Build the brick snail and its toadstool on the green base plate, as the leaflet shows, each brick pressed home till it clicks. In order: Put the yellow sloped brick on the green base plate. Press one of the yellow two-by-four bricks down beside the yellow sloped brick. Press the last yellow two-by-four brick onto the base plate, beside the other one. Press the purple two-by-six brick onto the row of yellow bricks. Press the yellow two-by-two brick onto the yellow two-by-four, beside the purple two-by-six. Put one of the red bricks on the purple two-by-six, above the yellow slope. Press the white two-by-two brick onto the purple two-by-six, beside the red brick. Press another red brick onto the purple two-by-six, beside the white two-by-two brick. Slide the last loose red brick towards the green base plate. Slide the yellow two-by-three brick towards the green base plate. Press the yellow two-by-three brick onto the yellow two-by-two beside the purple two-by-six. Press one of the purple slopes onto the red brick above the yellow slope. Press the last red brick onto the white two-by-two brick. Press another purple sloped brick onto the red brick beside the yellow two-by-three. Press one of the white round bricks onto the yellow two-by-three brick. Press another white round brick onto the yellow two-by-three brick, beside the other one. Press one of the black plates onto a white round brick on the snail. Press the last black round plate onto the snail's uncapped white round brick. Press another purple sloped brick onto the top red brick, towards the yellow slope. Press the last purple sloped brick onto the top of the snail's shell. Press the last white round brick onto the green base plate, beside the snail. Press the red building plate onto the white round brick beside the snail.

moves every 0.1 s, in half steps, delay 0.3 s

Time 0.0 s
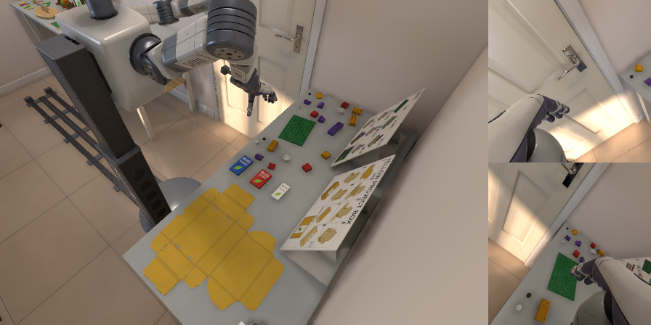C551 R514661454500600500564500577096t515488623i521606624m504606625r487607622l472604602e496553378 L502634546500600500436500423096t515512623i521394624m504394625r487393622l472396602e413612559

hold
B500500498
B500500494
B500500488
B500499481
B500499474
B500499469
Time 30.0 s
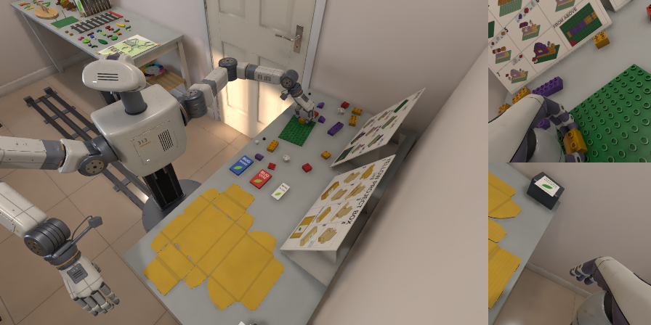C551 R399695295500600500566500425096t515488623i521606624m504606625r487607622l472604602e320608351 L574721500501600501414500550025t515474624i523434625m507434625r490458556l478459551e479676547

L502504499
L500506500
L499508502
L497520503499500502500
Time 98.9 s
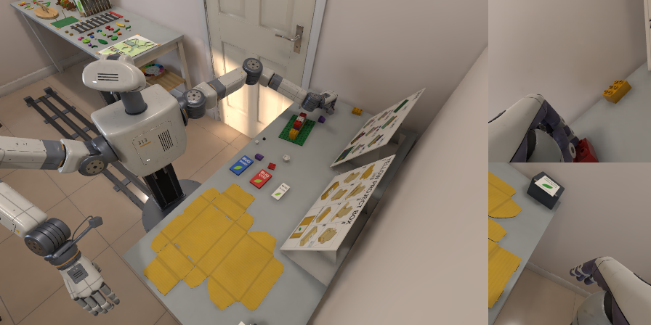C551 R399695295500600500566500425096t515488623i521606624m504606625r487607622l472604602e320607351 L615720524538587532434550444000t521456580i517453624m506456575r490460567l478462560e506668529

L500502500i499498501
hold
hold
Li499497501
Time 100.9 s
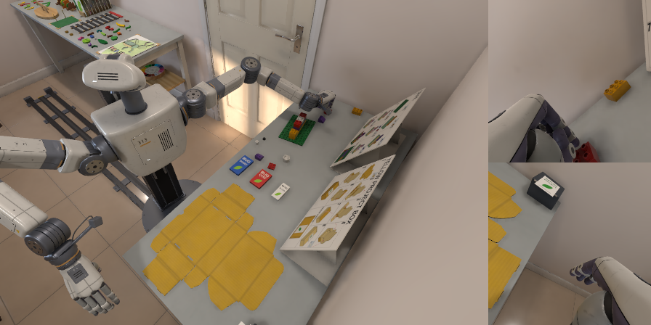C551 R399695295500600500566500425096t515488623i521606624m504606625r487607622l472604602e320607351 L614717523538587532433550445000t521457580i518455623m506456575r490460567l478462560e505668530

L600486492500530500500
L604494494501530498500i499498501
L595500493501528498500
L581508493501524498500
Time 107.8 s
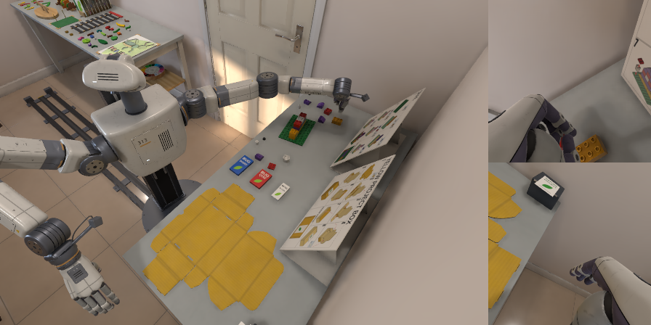C551 R399695295500600500566500425096t515488623i521606624m504606625r487607622l472604602e320608351 L620709501501600500450500414025t518473618i518421629m505444609r490460567l478462560e526668500

Lt499506498
hold
hold
Lm500499500l500499500
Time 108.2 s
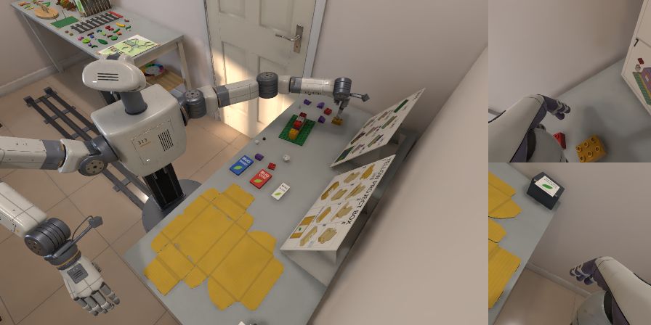C551 R399695295500600500566500425096t515488623i521606624m504606625r487607622l472604602e320608351 L620709501500600500450500414096t515510624i523395624m506395625r490460567l478462560e526668500

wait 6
L499504502t500483501i500515501m500512500
L498506501
L495508503t500485501i500513500m500512500
L496508501t500487500i500511500m500512500e500496506
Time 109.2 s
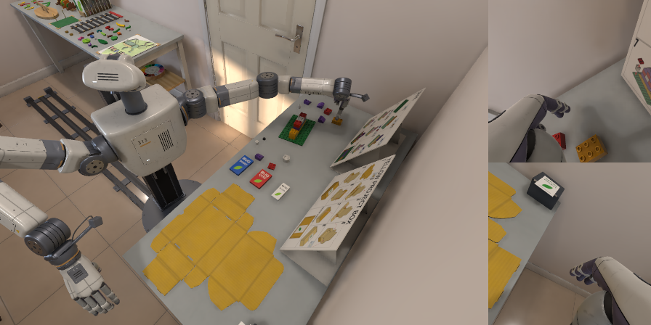C551 R399695295500600500566500425096t515488623i521606624m504606625r487607622l472604602e320608351 L620709501501600500450500414096t515508624i523398625m506396625r490460567l478461560e526668500

L498510501499500502500t500492500i500512500m500512500e501496504
L498514501t500493500i500510500m500512500e499500504
L498518501t500496500m500505500e498504506
L498518501m500505500
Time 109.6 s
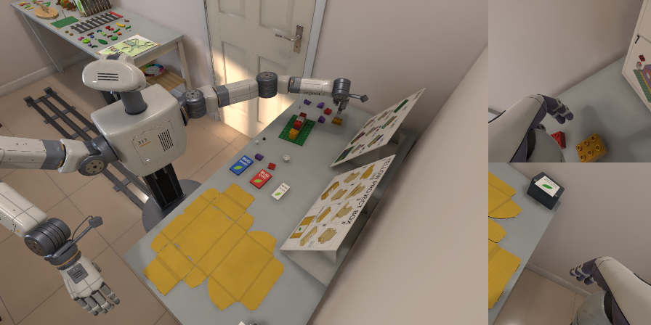C551 R399695295500600500566500425096t515488623i521606624m504606625r487607622l472604602e321607351 L619710501500600500450500414062t515490624i523415625m506412625r490460567l478461560e525668501

L499518502t501498500i500502500m500502500r500500499
L499516502t501489499i500507499m500506499r500500497l501500498
L500514500t500497500i500502500m500502500r500500499l501500500
L500512500t500501500i500498500r500500501
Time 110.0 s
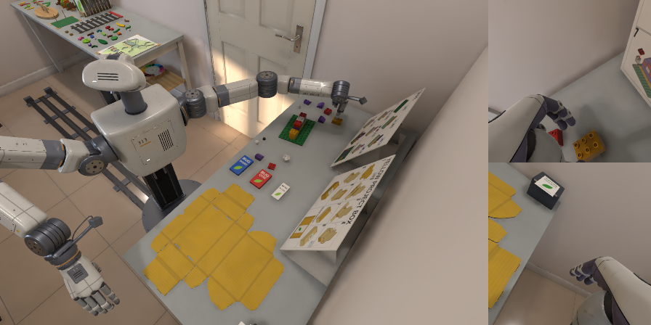C551 R399695295500600500566500425096t515488623i521606624m504606625r487607622l472604602e320607351 L619714502500600500450500414049t515485624i523422625m506421625r490460567l478461560e525669502

L500512500
L500512500m500499500
hold
hold
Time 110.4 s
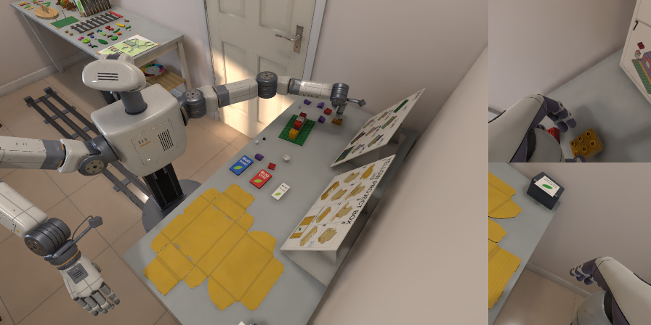C551 R399695295500600500566500425096t515488623i521606624m504606625r487607622l472604602e320607351 L619717502500600500450500414043t515482624i523424625m506423625r490460566l479461559e525670502

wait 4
L498498499
hold
hold
hold
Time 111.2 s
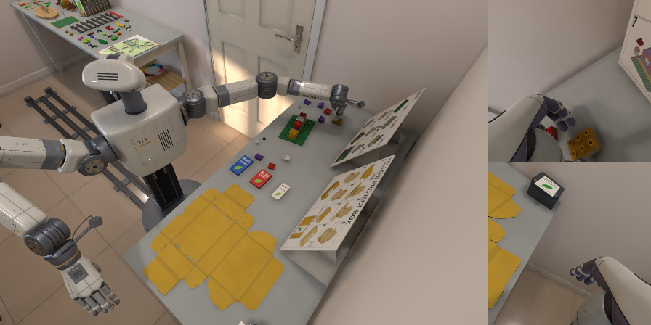C551 R399695295500600500566500425096t515488623i521606624m504606625r487607622l472604602e320607351 L619718502500600500450500414046t515484624i523423625m506423625r490460566l479461560e525670502

L500518500t500495500i500504500m500505500
L500532500
L500532500t500495500i500504500m500505500
L500520500t500496500i500504500m500505500
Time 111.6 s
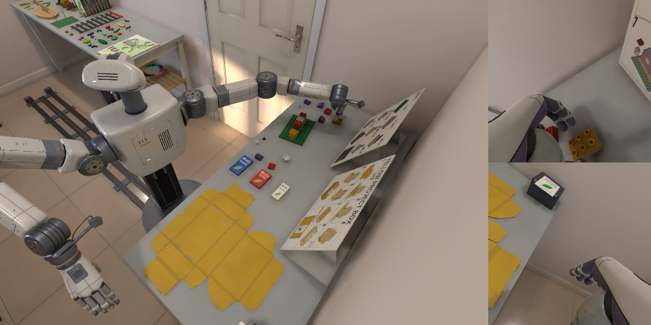C551 R399695295500600500566500425096t515488623i521606624m504606625r487607622l472604602e320607351 L618719502500600500450500414044t515483624i523423625m506424625r490460566l479461560e525670502

Lt500496500i500504500m500505500
Lt500496500i500504500m500505500
L500500500t500496500i500504500m500505500
Lt500501500i500504500m501500500
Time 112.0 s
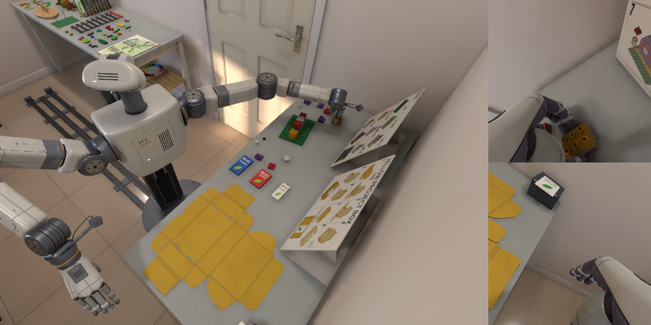C551 R399695295500600500566500425096t515488623i521606624m504606625r487607622l472604602e320607351 L618723502500600500450500414034t515478624i523428625m506430625r490460566l479461560e525671502

Li500504500
L499498498500502500500t501487497i500504499m500506498r500500499l500500499
L488480492500510500500t502473492i499509497m499513495r500500497l500500497
L472460488500520500500t503464487i498514495m499517493
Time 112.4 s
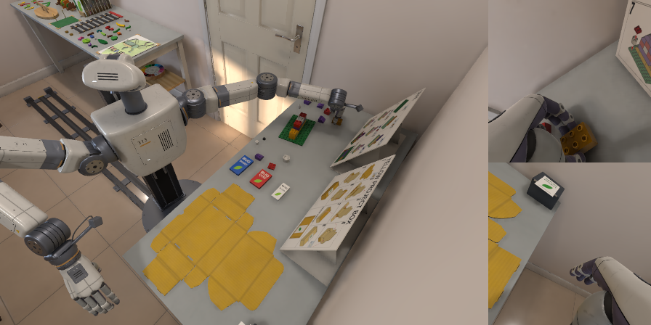C551 R399695295500600500566500425096t515488623i521606624m504606625r487607622l472604602e320607351 L618723502500600500450500414030t515478625i523433625m507432625r490460566l479461560e525671502

L450450480500536500500t503467487i498515495r500500497l501500497
L430450468498550499500i498516495m499517493r500500497l501499498
L419458463498560499500r500500497l501499498
L415466462500564500500r500500497l500500498
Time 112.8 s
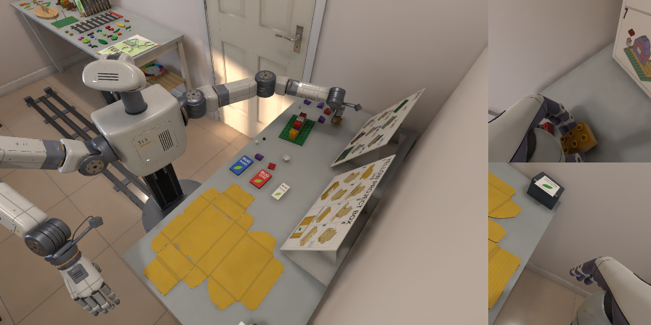C551 R399695295500600500566500425096t515488623i521606624m504606625r487607622l472604602e320608351 L615718500500600500442500419026t516473624i523433625m506433625r490460564l479461557e520669511

L416472460500564500500
L416474460499564502500t503468488r500500497l500500498e437494563
L416476460498564501500e437500555
L416480460498564501500e439502549
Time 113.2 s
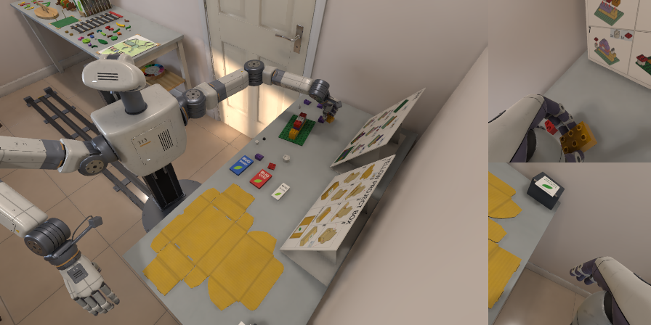C551 R399695295500600500566500425096t515488623i521606624m504606625r487607622l472604602e320608351 L599710493501600501414501449025t516473624i523433625m506433625r490460560l479460554e506666529

L416484460498564501500r499499498l500499499e438502545
L418486460499562502500e447502535
L421490463499562502500e450502530
L427494465498558501500t502468488r500498499l500499499e456506525
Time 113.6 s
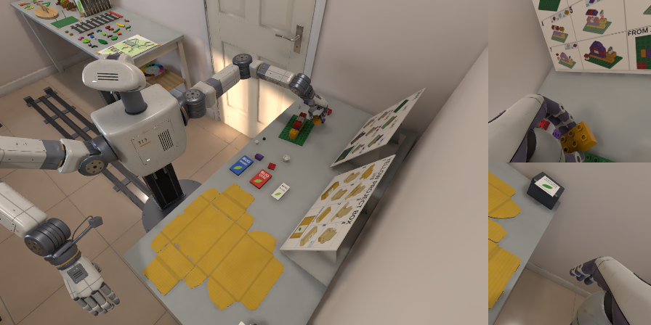C551 R399695295500600500566500425096t515488623i521606624m504606625r487607622l472604602e320607351 L582705484501600500400501491025t516473624i523433625m506433625r490460558l479460552e494666539

L436500470498550501500
L445508472498542501500
L462518481498530501500
L476526489500518500500
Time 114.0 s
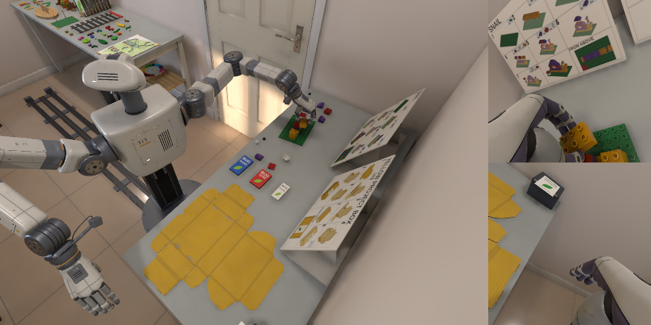C551 R399695295500600500566500425096t515488623i521606624m504606625r487607622l472604602e320608351 L566704477500600500405500531025t515473624i523433625m506433625r490458556l478458551e484667544

L491522495500508500500
L499512498
L500506500
hold
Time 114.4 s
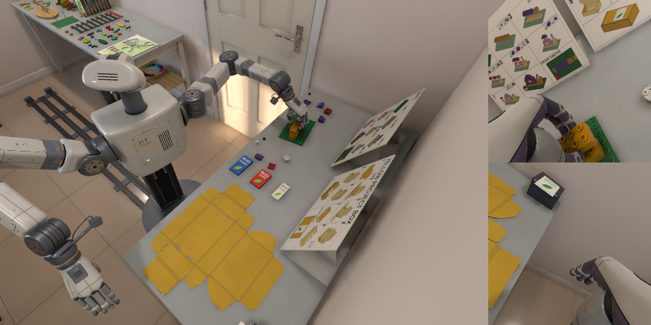C551 R399695295500600500566500425096t515488623i521606624m504606625r487607622l472604602e320608351 L559708474500600500413500549025t515473624i523433625m506433625r490457556l478458551e481667546

hold
hold
L499506502500502500500
L498514501502504501500
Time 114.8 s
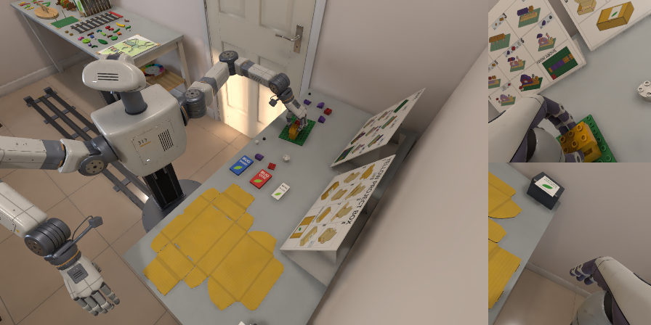C551 R399695295500600500566500425096t515488623i521606624m504606625r487607622l472604602e320608351 L559709474500600499413500549025t515473624i523433625m506433625r490457556l478458551e481667546

L498514501502504499500
L500510500
L501506498
hold
L501502498
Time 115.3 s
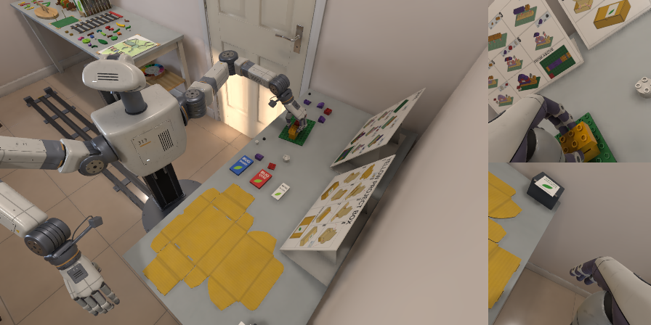C551 R399695295500600500566500425096t515488623i521606624m504606625r487607622l472604602e320608351 L558711474500600500414500551025t515473624i523433625m506433625r490457556l478458551e481667546

L502502501
hold
L502502499
L501504498
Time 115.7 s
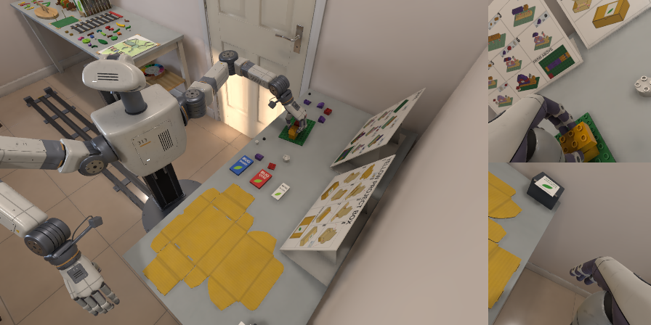C551 R399695295500600500566500425096t515488623i521606624m504606625r487607622l472604602e320608351 L558711474501600500414500551026t515473624i523433625m506433625r490457556l478458551e481667546

L500508500
L497522503501500502500
L495534505501500504500
L495532505
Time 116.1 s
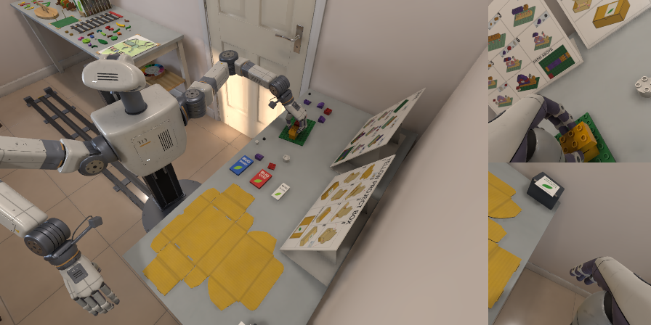C551 R399695295500600500566500425096t515488623i521606624m504606625r487607622l472604602e320608351 L559711473501600500414500551025t515473624i523433625m506433625r490457556l478458551e481667546

Lt504468487
L497528503
hold
hold
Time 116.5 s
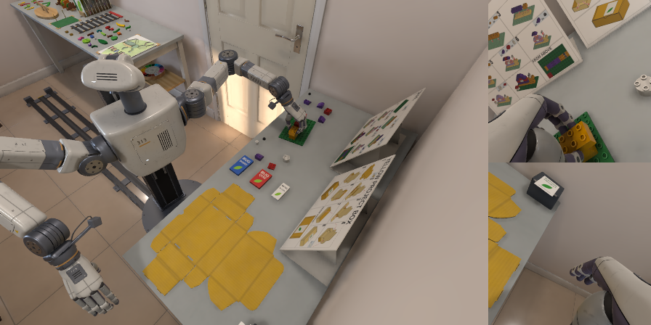C551 R398695295500600500566500425096t515488623i521606624m504606625r487607622l472604602e320608351 L558712474501600500414501551025t515473624i523432625m506433625r490457556l478458551e481667546

L499514502t502483495i500508498m500509497e502508501
L502502501501500502500t500500501i500501500m500501500
L502500501t500502500i500498500m500498500
L500498500500500500500t500503500i499496500m500496500
L498490499t500506499i500493500m500493500r500501502l500501501
L500480500t500506500r500503503l500500503
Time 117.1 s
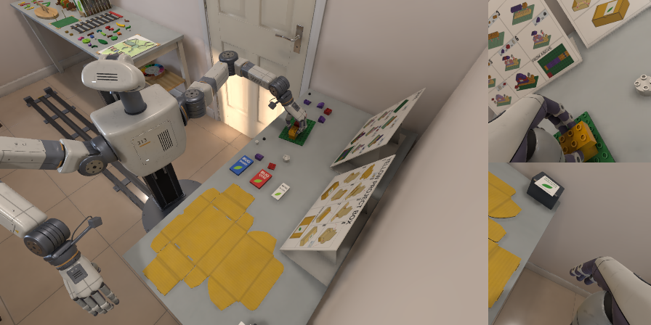C551 R399695295500600500566500425096t515488623i521606624m504606625r487607622l472604602e320608351 L559712474500600500414500551029t515476624i523431625m506432625r490457556l478458551e481668546

L500466500t500504500i501498500m500497500r500502506l500501503
L500460500r500501504l501502506
L500470500r500500503
Lr500500502l500500503
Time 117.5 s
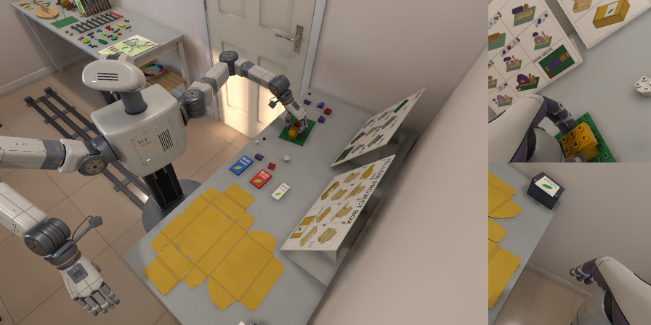C551 R399695295500600500566500425096t515488623i521606624m504606625r487607622l472604602e320608351 L559710474500600500414500551041t515481624i523425625m506425625r490460558l478459553e481667546

Lr500500502l500500502
Lr500500502
Lr500500502
L501500498r500500502
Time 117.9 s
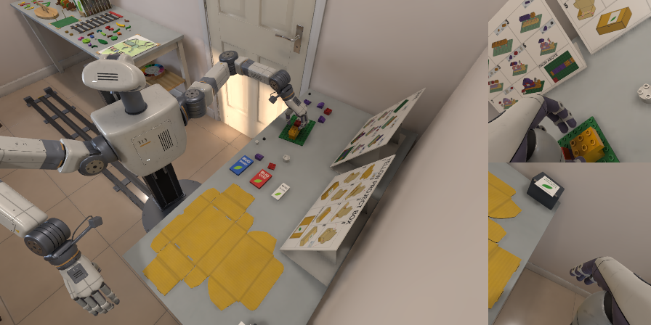C551 R399695295500600500566500425096t515488623i521606624m504606625r487607622l472604602e320608351 L559705474500600500414500551041t515481624i524426625m506425625r490460564l478460559e481667546

L501500496500502500500
L502500492 B500500502
L501500488500502500500 B500500505
L502500486500502500500 B500500507
L503502482500504500500 B500500507
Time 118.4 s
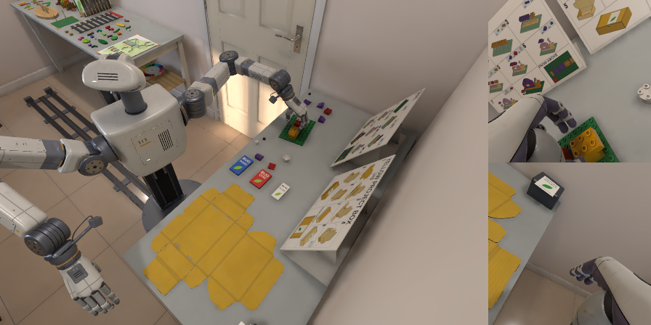C551 R399695295500600500566500425096t515488623i521606624m504606625r487607622l472604602e321608351 L559705473500600500414500551041t515481624i524426625m506425625r490460566l478461559e482667546

L504502478500504500500 B500500508
L505500474500504500500 B500500510
L506500471500504500500 B500500512
L505500468500506500500 B500500513
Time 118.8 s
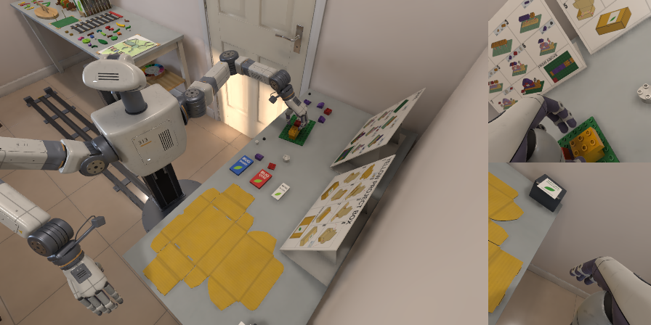C551 R402695295500600500568500427096t515488623i521606624m504606625r487607622l472604602e323608349 L559705473500600500414500551041t515481624i524426625m506425625r490460566l478461559e482667546

L506500464500506500500 B500500514
L506500462500506500500 B500500515
L507500458500508500500 B500500516
L507500454500508500500 B500500518
